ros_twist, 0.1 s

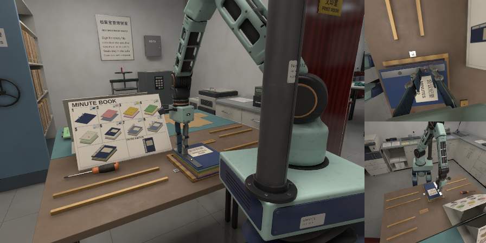R 409 207 73, -1 1 -100, 92 40 0, 26. Base. Camera -381 355 411, 95 -18 -27, -20 -98 -3

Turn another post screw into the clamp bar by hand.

twist: {linear: {x: -0.001, y: -0.001, z: 0.036}, angular: {x: 0.00, y: 0.00, z: 0.00}}
gripper: {position: 0.026}
cmd_vel: {linear: {x: 0.000, y: 0.000}, angular: {z: 0.00}}
